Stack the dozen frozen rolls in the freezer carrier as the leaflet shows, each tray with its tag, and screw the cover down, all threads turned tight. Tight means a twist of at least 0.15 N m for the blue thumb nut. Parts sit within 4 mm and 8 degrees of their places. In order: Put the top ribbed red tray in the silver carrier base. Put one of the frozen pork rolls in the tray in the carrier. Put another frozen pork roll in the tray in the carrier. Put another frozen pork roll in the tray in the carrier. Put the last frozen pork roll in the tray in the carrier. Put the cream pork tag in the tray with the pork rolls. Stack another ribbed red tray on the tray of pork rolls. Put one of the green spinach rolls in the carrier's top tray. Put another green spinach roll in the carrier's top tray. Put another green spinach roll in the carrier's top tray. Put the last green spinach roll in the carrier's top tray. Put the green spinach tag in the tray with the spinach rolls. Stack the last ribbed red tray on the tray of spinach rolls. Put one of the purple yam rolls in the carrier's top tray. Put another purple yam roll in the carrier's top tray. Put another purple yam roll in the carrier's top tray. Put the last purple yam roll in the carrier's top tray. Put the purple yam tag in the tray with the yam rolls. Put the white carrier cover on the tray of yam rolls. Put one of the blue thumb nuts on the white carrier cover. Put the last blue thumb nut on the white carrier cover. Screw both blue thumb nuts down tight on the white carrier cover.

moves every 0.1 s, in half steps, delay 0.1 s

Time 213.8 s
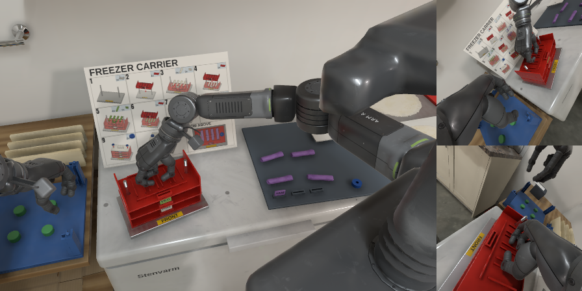C544 R461674398503600495410501456009t517530606i518563608m507544567r490540560l479540554e556613400 L417648364500600500476501403031t515476624i523430625m506430625r490460566l479461560e417594264

Rr500500502l500500502
R503492498m500499503r500500502
R503476498
R503456501m500500501r500500502l501499502
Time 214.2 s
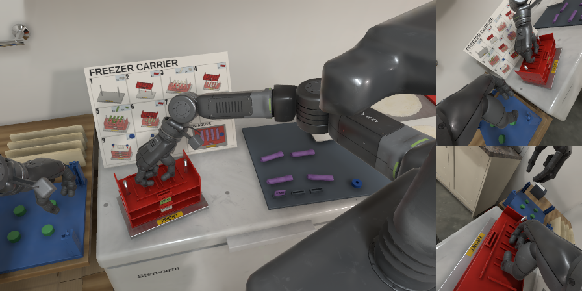C544 R462674398503600495410501456009t517530606i518564608m507543572r490540563l478540556e556613400 L417648364500600500476501403031t515476624i523430625m506430625r490460566l479461560e417594264

R503440501m500500501r500500502l501499503
R503432501
R503434498m500500501r500500502
R502442499l500500501
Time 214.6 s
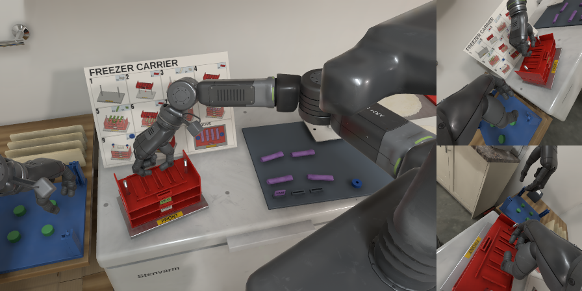C544 R462662398503600495410501456009t517530606i518564608m507543573r490540565l479539559e557608401 L417648364500600500476501403031t515476624i523430625m506430625r490460566l479461560e417594264

R503464498
Re497486499
R504496499
hold
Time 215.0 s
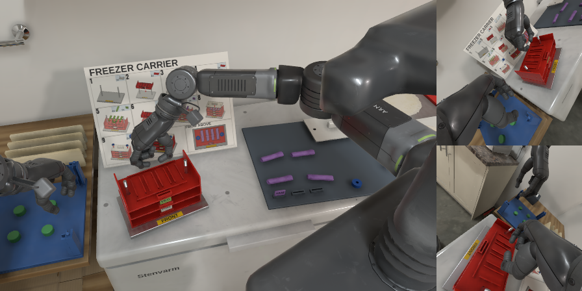C544 R462657398503600495410501456009t517530606i518564608m507543574r490540566l479539560e557604402 L417648364500600500476501403031t515476624i523430625m506430625r490460566l479461560e417594264

hold
Rt500499501i500501502
Rt500493509i498509511
Rt501481517i497524517
Rt501469517i498533514
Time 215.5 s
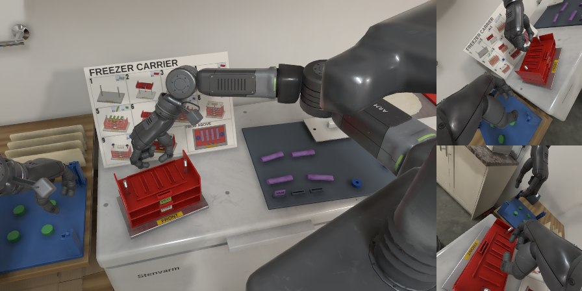C544 R462656398503600495410501456015t518526611i516570615m507543574r490540566l479539560e557603402 L417648364500600500476501403031t515476624i523430625m506430625r490460566l479461560e417594264

Rt500469509i500528505
Rt498475501
Rt497487498i501508498
hold
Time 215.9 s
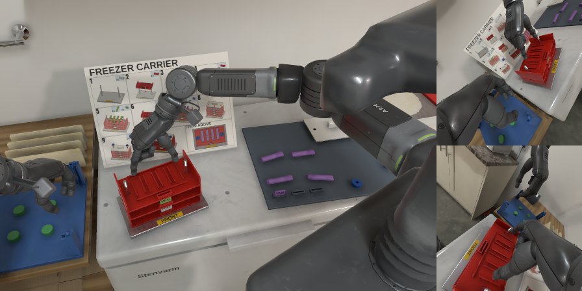C544 R462656398503600495410501456067t517491624i515602624m507543574r490540566l479539560e557603402 L417648364500600500476501403031t515476624i523430625m506430625r490460566l479461560e417593264

hold
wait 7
R518484502500492500500t499504501i499489502
R539474508500484500500t499509501i499484502
R564480513501472502500t500512501i500483501
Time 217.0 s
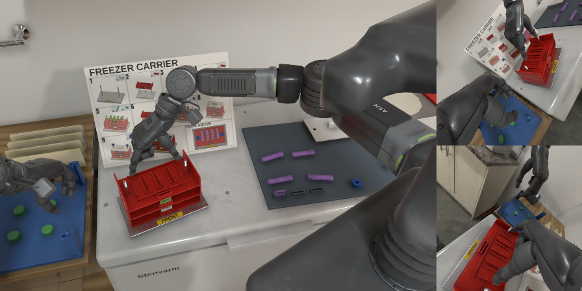C544 R462656398504600495411501454070t515489623i515604624m507543574r490540566l479539560e557603402 L417648364500600500476501403031t515476624i523430625m506430625r490460566l479461560e417594264

R582498515501464502500t500513500i500488500
R590514517501460502500t500512500i500489500
R590518519501460502500t500512500i500487500e549516515
R589524518500460500500t500513500i500488500e547514512
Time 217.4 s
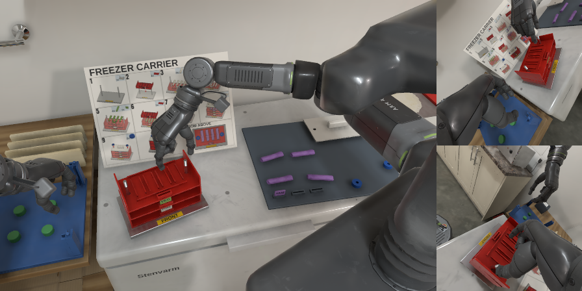C544 R477654401503600497423501436045t515504624i515585625m507543574r490540566l479539560e567604406 L418648364500600501476501403031t515476624i523430625m506430625r490460566l479461560e417593264

R592524518500460500500t500512500i500488500e545514510
R592524518500460500500t500510500i500495500e546516508
R592522518500460500500t500509500i500495500e545514506
R592524518500460500500t500502500i500499500e542512506
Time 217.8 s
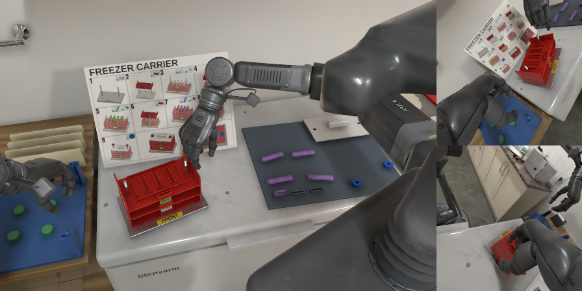C544 R494659405503600499444500417024t515518624i515571625m507543574r490540566l479539560e578607408 L417648364500600501476501403031t515476624i523430625m506430625r490460566l479461560e417594264

R592522518500460500500t500502499i500493499r500500499l500500499e541510504
R592524518499458503500t500501500i500498500r499500500l500501500e538512503
R589524518499460503500t500504500e540508502
R590526519500460500500
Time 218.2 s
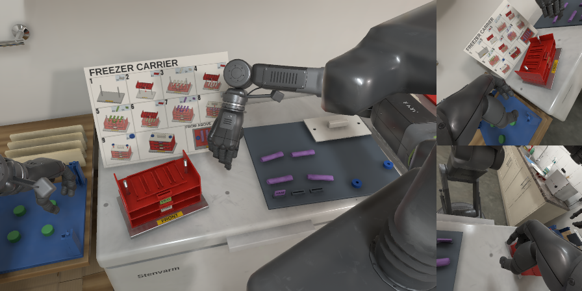C544 R512664409502600500469500405018t515522624i515566625m507543574r490540566l479539559e587610409 L417648364500600501476501403031t515476624i523430625m506430625r490460566l479461560e417594264

R589524518500460500500t500501500i500498500
R589524518500460500500t501505499i501494499m500500499r500500499l500500499
R592526518500460500500t500501500i500499500m500500501r501500500l500499500
R592532518500460500500t500501500i500502500e538506496
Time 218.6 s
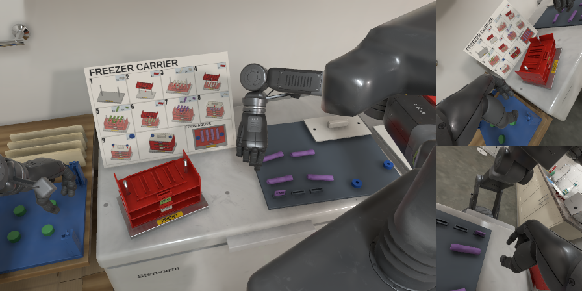C544 R529670413501600500496500400014t515525624i515565625m507543574r490540566l479540560e595611409 L418648364500600500476501403031t515476624i523430625m506430625r490460566l479461560e417594264

R586540517500462500500e535504496
R558550512500474500500
R529554504500486500500
R507536500
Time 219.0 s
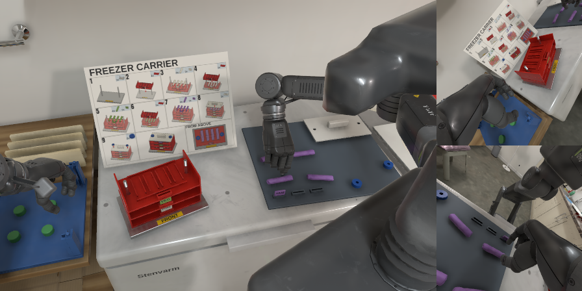C544 R545678416500600500520500402014t515526624i516567625m507543575r491540566l478539560e603613408 L418648364500600500476500403031t515476624i523430625m506430625r490460566l479461560e417594264

R502514499
hold
hold
R502514499
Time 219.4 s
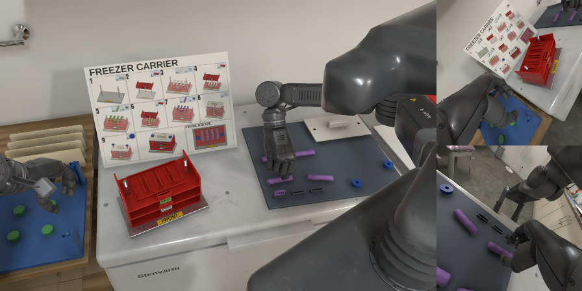C544 R546682416500600500522500403014t515526624i516567625m507543575r491540566l478539560e602615408 L418648364500600500476500403031t515476624i523430625m506430625r490460566l479461560e417594264

R502530499500498500500
R502538499
R502532499
R502518499
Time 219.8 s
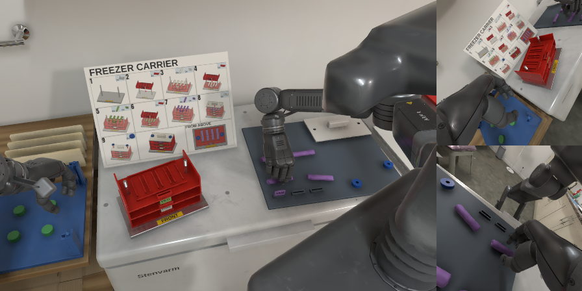C544 R546688416500600500523500403014t515526624i516567625m507543575r491540566l478539560e601617407 L418648364500600500476500403031t515476624i523430625m506430625r490460566l479461560e417594264

hold
R502498499
Rt500502500i500498500
Rt500504500i500496500
hold
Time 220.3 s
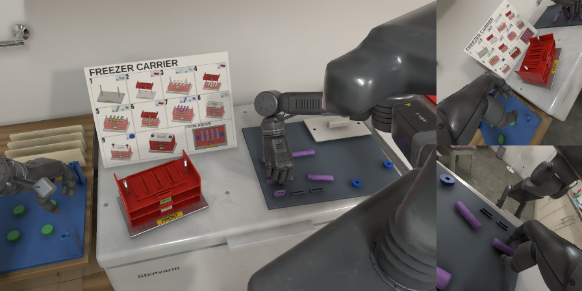C544 R546690416500600500523500403013t515527624i516566625m507543575r491540566l478539560e600619407 L418648364500600500476500403031t515476624i523430625m506430625r490460566l479461560e417594264

Rt500504500i500496500
Rt500503500i500496500
Rt500503500i500496500
Rt500501500i499500500
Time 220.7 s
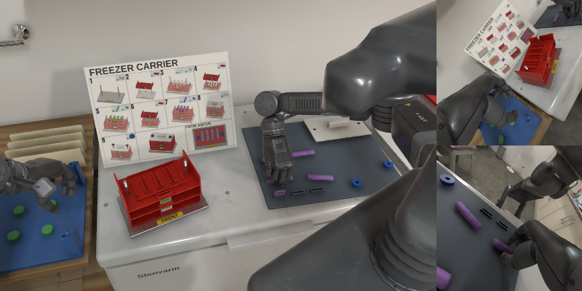C544 R546690416500600500523500403007t515531624i516562626m507543575r491540566l478539560e600619407 L418648364500600500476500403031t515476624i523430625m506430625r490460566l479461560e417594264

Rt500503499i500496499m500500499
Rt500507498i501492497m500500497r499500497l501501498
Rt500508498i501491497
Rt500509498i501491498m500500497l501501497
Ri501492498m500500497r500500497l501500497
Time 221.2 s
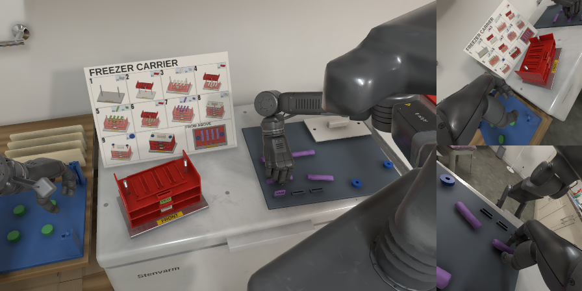C544 R546690416500600500523500403005t515532624i516560625m507544572r490540564l479539558e600619407 L418648364500600500476500403031t515476624i523430625m506430625r490460566l479461560e417594264

Rm500500497
Rt501508498m500500497r500500497l500500498
Rm500500497r500500497l500500498
hold
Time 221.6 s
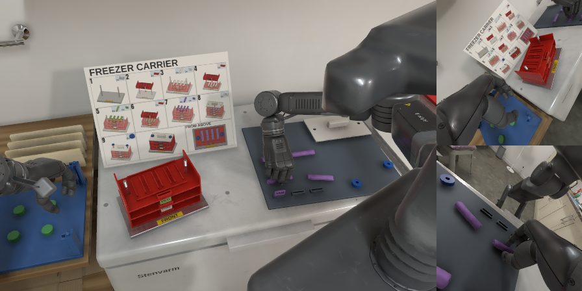C544 R546690416500600500523500403003t515533624i516559625m507544569r490540561l479540555e600619407 L418648364500600500476500403031t515476624i523430625m506430625r490460566l479461560e417594264

Rm500500497r500501497l500501498
hold
Rm500500497l500501498
hold
R499500498m500501498r500501499l500501498
hold
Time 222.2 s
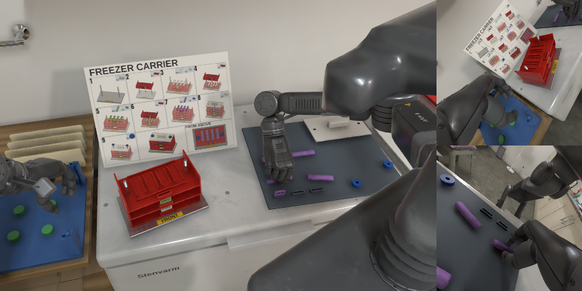C544 R546690416500600500523500403003t515533624i516559625m507544564r490541557l478541552e600619407 L418648364500600500476500403031t515476624i523430625m506430625r490460566l479461560e417594264

hold
Rr500501499
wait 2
R502468499
R499438498500502500500e511468505
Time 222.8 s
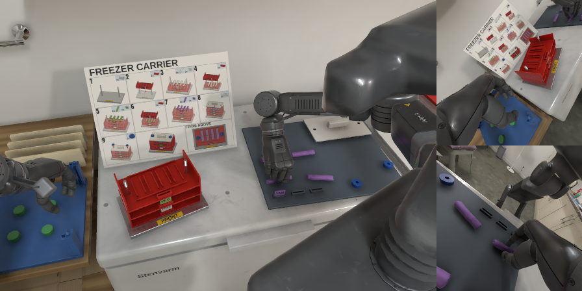C544 R545690416500600500523500403004t515533624i516559625m507545563r490543556l478542551e600619407 L418648364500600500476500403031t515476624i523430625m506430625r490460566l479461560e417594264

R482412498501510502500
R463412491500518500500
R439426488500528500500
R423446486500536500500
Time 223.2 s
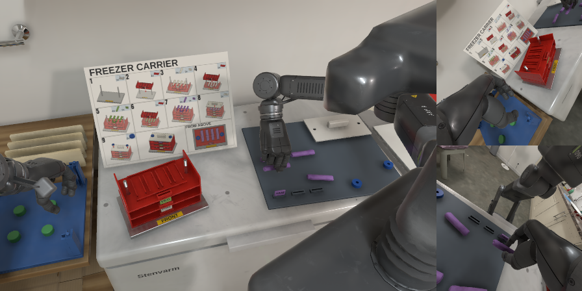C544 R540674415500600500515500401004t515533624i516559625m507545563r490543556l478542551e601613408 L418648364500600500476500403031t515476624i523430625m506430625r490460566l479461560e417594264

R415460485498542501500e460488505
R417468483498542501500
R417470483500540500500
R417472483501540502500
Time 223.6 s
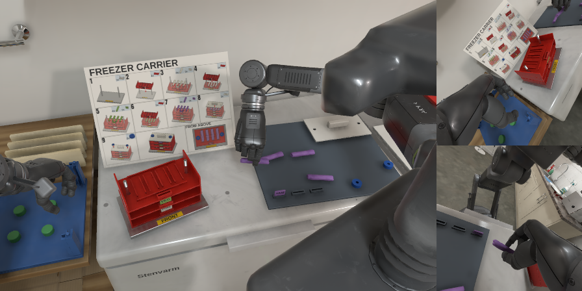C544 R523666412500600500487500401004t515533624i516559625m507545563r490543556l478542551e594610409 L417648364500600500476500403031t515476624i523430625m506430625r490460566l479461560e417594264

R417472483501540502500
R418472485501542502500e461490499
R418474485501540502500e460486498
R415472485501540502500e459486496
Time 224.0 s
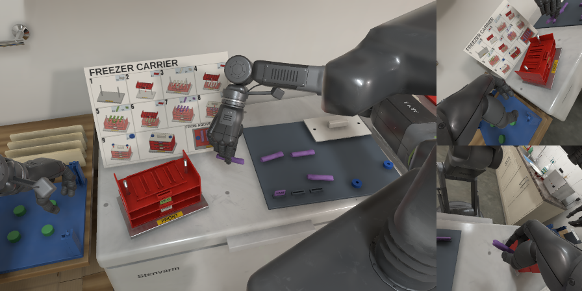C544 R507661410501600500460500408004t515533624i516559625m507545563r490543556l478542551e586609409 L417648364500600500476501403031t515476624i523430625m506430625r490460566l479461560e417594264

R417474483499540503500e455488497
R418474485499540503500
R418472485501542502500
R418472485500540500500
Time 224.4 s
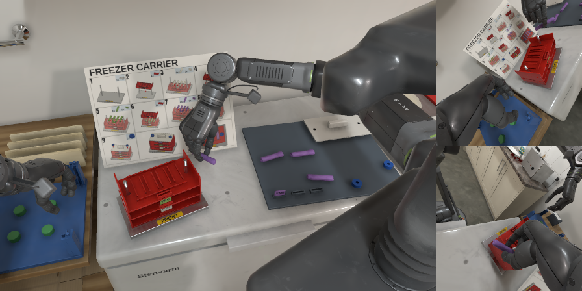C544 R489656407500600499437500422004t515533624i516559625m507545563r490543556l478542551e577606408 L417648364500600500476500403031t515476624i523430625m506430625r490460566l479461560e417594264

R418476485500540500500t502508498
R418484485501540502500e452480486
R421502483501540502500
R431522486501536502500
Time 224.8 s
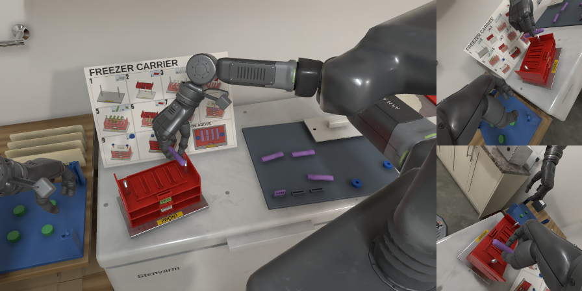C544 R472653404500600499418500443004t516534624i516559625m507545563r490543556l478542551e567603406 L417648364500600500476500403031t515476624i523430625m506430625r490460566l479461560e417594264

R456552491501522502500
R483572497
R503568501501502502500
R504548499
